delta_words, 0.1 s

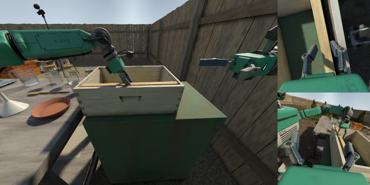R 225 81 271, -99 7 -10, -10 3 99, 116. L -48 206 423, 49 87 0, 4 -3 -100, 40. Base. Camera 1267, 0 52 85, 100 0 0

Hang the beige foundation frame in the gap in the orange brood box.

R right 1 away 1 tipaway 0 L up 1 tipaway 1 close 3 B500500500
